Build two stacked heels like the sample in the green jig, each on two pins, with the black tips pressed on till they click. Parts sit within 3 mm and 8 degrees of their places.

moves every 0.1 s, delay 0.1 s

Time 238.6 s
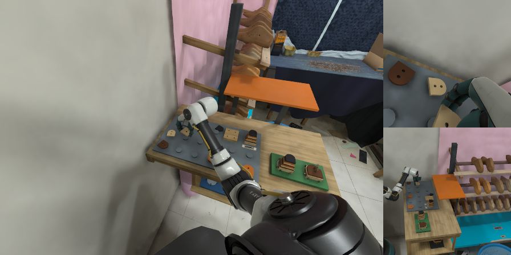C544 R495631386500600500423500563047t515515624i523577625m507577626r490542556l478541551e542619307 E469544

R548487484500473500500
R549495484499472500500
R540498486499477500500
R527498490499484501500
R515498493500490501500
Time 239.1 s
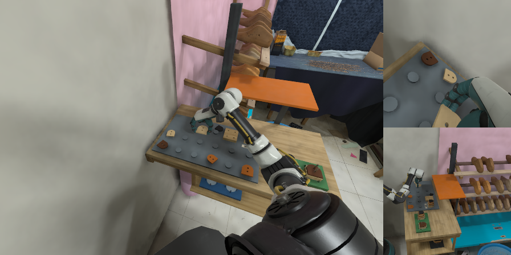C544 R515628380500600500404500528047t515515624i523577625m507577626r489542556l478541551e572605308 E469544

hold
hold
R499499499499500500500
R500499499
hold
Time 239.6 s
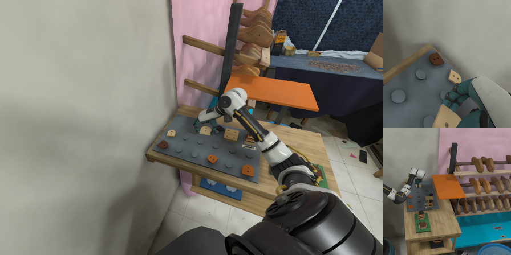C544 R517628379500600500403500524047t515515624i523577625m507577626r489542556l478541551e576603308 E469544

hold
hold
B500500497
B500500488
B500500475
B500500462
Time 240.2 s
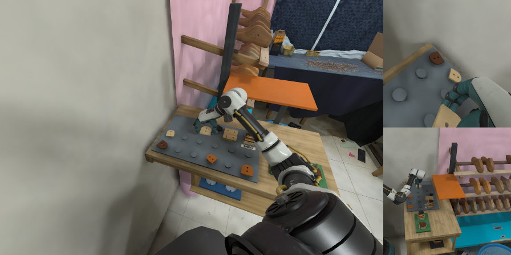C544 R517628379500600500403500524047t515515624i523577625m507577626r489542556l478541551e577603307 E469544

B500500450
B500500439
B500500431
Rt500512499m499493498r500501500l500501500 B500500425
B500500423
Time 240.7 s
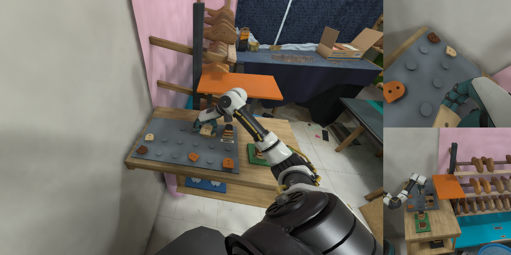C544 R517628379500600500403500524047t515515624i523577625m507577626r489542556l478541551e578603306 E469544

B500500421
B500500424
B500500428
B500500436
B500500444
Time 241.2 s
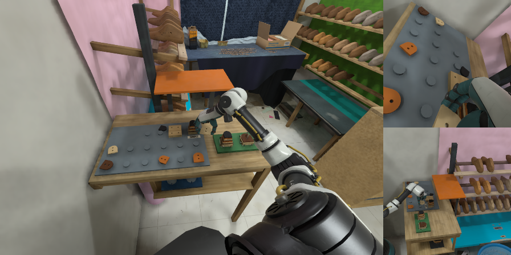C544 R517628379500600500403500524048t515514624i523577625m506577625r490543556l478542551e577603306 E469544

B500500455
B500500469
B500500482
hold
hold
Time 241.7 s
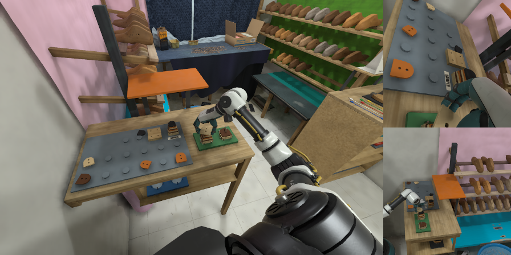C544 R517628379500600500403500524048t515514624i523577625m506577625r490543556l478542551e576603308 E469544

hold
hold
hold
R509498503500495500500
R521498508500489500500
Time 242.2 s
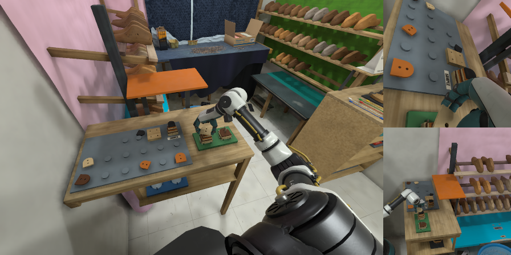C544 R517628379500600500403500523048t515514624i523577625m506577625r490543556l478542551e576602309 E469544

R535498515500483500500
R544499519500479500500
R547498521501476499500
R544498519501477499500
R533498513500482500500
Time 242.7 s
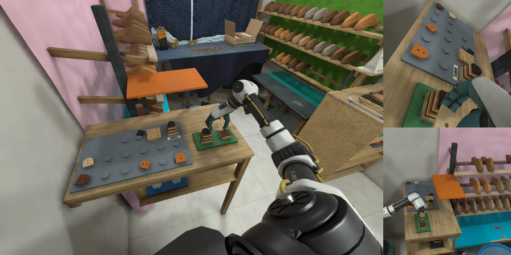C544 R537628388500600500401500490048t515514624i523577625m506577625r490543556l478542551e572594318 E469544

R522498508500488500500
R511498503500493499500
Rt499513498m500494498
hold
hold
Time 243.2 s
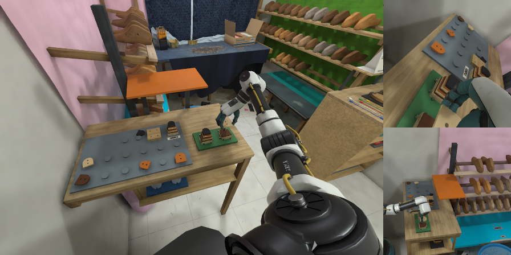C544 R545628391500600500403500475048t514514624i523577625m506577625r490543556l478542551e567591322 E469544

hold
hold
R500505497
R500512496500501500500
R500513496
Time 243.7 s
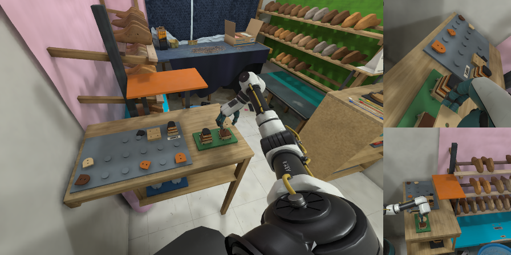C544 R546631391500600500403500475047t514514624i523577625m506577625r490543556l478542551e568592322 E469544

R500509497
R500507498t502512499
R500506498
R499503498
hold
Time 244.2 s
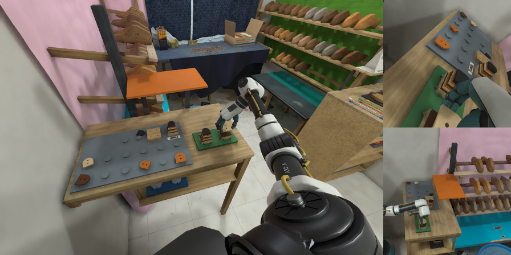C544 R546636390500600500403500476048t515514624i523577625m506577625r490543556l478542551e567593321 E469544

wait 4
R500497498
hold
hold
hold
R499505498
R499512498
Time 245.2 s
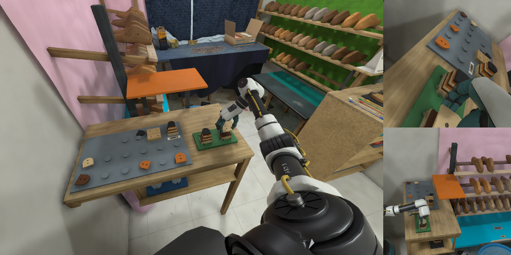C544 R546636390500600500403500476048t515514624i523577625m506577625r490543556l478542551e567593321 E469544

R499515498
R499512499t500510499i500496500m500496500
R499507499t500503500i500499500m500498500
Rt500499500i500501500m500501500
Rt500497500i500503500m500503500
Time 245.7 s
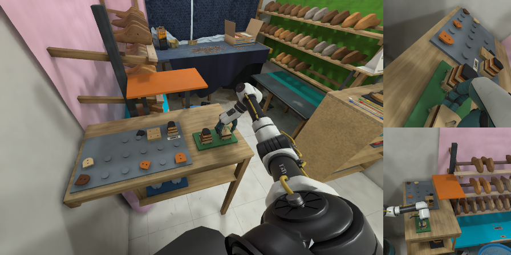C544 R545642391500600500403500476049t515514624i523578626m506577625r490543556l478542551e565595321 E469544

Rt500495500i500505500m500505500
Rt500494500i500507500m500507500r500498503l501498503
Rt500496500m500505500r500499503l501497504
Rt500499500r500498507l500499503
Rr500500504l500500502
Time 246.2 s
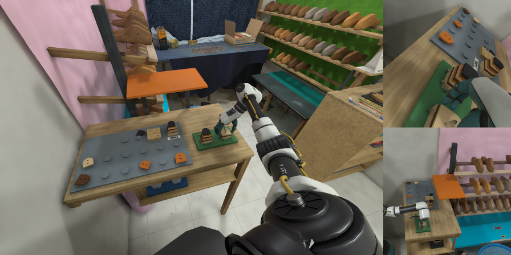C544 R545642391500600500403500476063t515507624i523585626m506585625r490542559l478540554e565595321 E469544

Rr500500504l500500502
Rr500500502
Rr500500502l500500502
Rr500500502
Rl501500502
R499491498r500499501
R499480498
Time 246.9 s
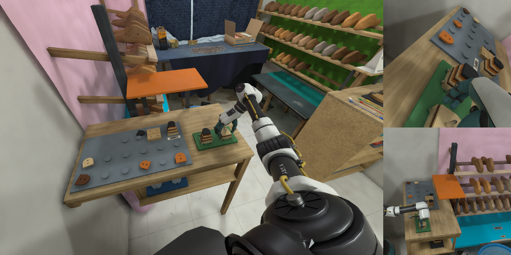C544 R545642391500600500403500476062t515508624i523585626m506585625r490541566l478540558e565595321 E469544

R495470495l500499501
R486464488
R474469481500501500500
R463483473
R456494469
